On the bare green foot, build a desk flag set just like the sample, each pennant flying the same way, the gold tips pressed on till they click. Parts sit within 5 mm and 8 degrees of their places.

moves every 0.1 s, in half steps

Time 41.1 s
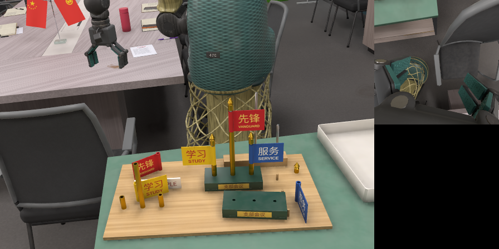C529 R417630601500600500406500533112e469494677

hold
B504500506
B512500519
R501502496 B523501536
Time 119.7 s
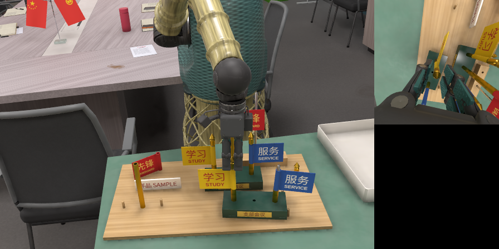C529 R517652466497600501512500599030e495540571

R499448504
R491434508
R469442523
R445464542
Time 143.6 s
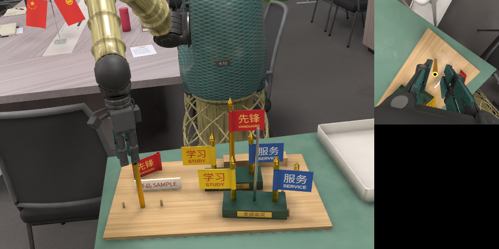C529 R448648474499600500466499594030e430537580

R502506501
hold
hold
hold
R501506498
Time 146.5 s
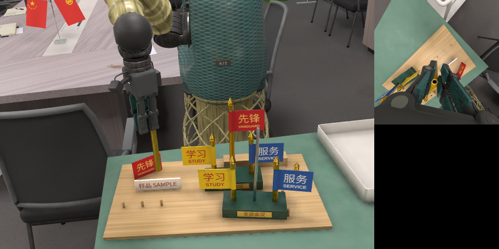C529 R466622470499600500448499585013e438531583

R590438486500472500500e545496489
R591438484500472500500e544500486
R591438484500470500500
R591438484500470497500
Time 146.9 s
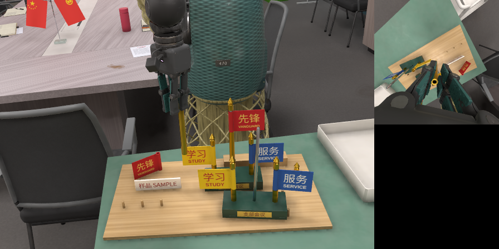C529 R486608467499600500430499571013e448530580

R590438486500472497500
R588440484500472500500
R590440483499472502500
R590440483500476500500e561520476
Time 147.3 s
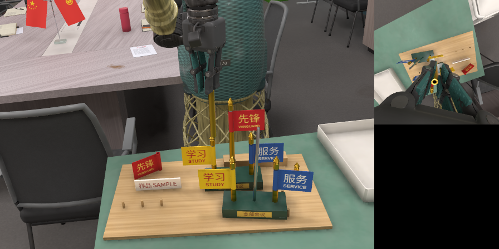C529 R506595463499600500416499555013e461532576

R591440484498478499500e563524473
R591448484498480499500e573528474
R591456484500484500500e579534474
R580476485500490500500
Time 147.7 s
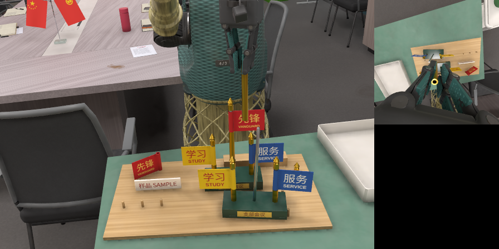C529 R526584459499600500410499543013e477539570

R557500489
R529516494
R510516498
R503514500500498500500
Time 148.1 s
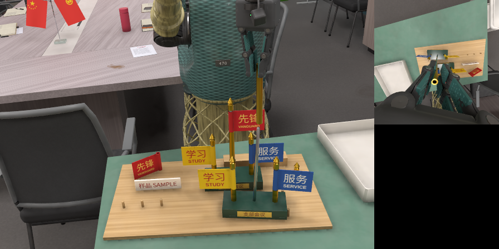C529 R532587458499600500409499542013e484543567

R502510501
R502506501500500500500
hold
hold
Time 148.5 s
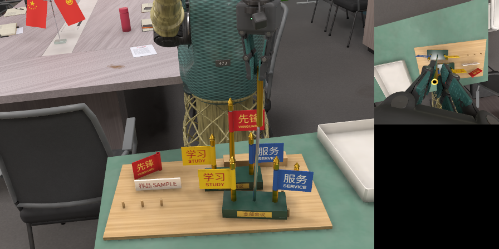C529 R532588458499600500409499542013e484542567

hold
R500500500
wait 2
R501502508
R500506516
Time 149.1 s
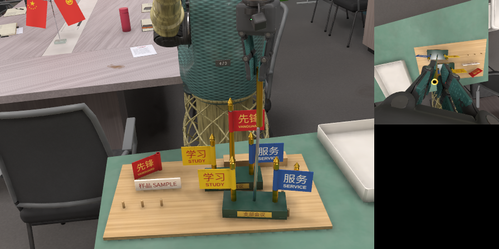C529 R532589459499600500409499542013e483542568

R498506514
R498506509
R500508503
R500508500
